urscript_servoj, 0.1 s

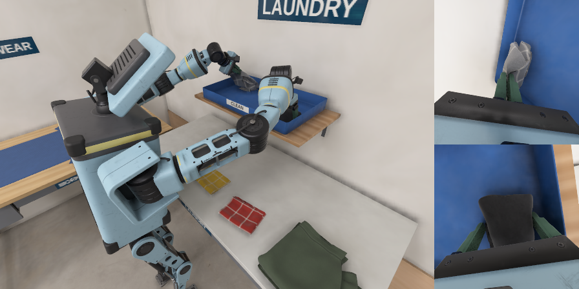R joints 107 21 -79 50 -101 89 27, 662 -220 386, 33 2 -94, 3 -100 -1, 96. L joints 102 12 -60 51 44 -74 -56, 737 162 480, 78 1 -63, -63 -1 -78, 4. Torso joints 517. Base. Camera -84 -714 860, 47 65 -59, 78 -62 -6
servoj([1.8627, 0.3659, -1.3766, 0.8713, -1.7625, 1.5507, 0.4639]) # right
rq_move(33) # right
servoj([1.7875, 0.2179, -1.0552, 0.8878, 0.7759, -1.2912, -0.9790]) # left
rq_move(245) # left
set_torso([0.517])
set_base([0.000, 0.000, 0.0000])

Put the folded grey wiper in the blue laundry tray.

servoj([1.8634, 0.3631, -1.3770, 0.8689, -1.7628, 1.5516, 0.4644]) # right
rq_move(25) # right
rq_move(240) # left
